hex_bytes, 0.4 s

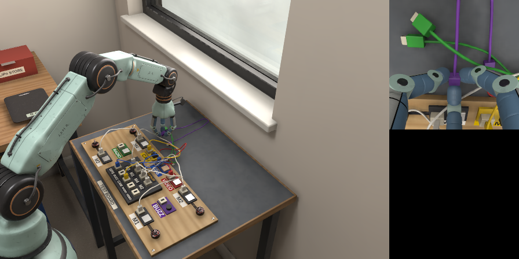R -125 899 1151, -7 100 -5, 11 -4 -99, 14, tips 0 -14 146, 12 8 146, -14 9 147. Base. Camera 934, 0 61 79, 100 0 0

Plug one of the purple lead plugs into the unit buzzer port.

7FC7FF7A0800800800FFF8007D88168348238227CE81C81E800800800
